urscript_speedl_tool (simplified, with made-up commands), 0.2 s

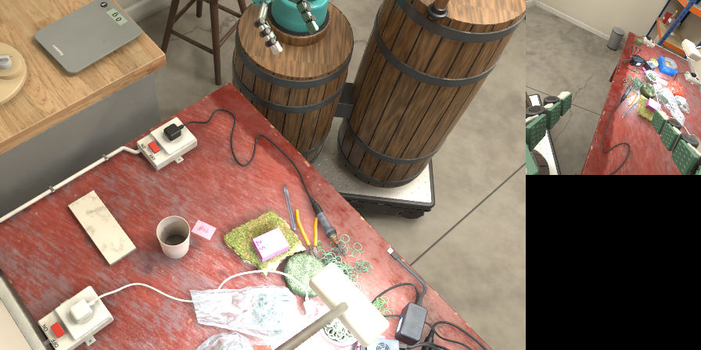R 149 912 872, 53 55 -64, -68 -17 -71, 116. Camera 1222, 7 87 50, 100 -8 0

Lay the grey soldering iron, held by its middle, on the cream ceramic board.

speedl(in_tool([0.000, 0.004, 0.080, 0.09, -0.10, 0.02]), a=5)
rq_move(88)
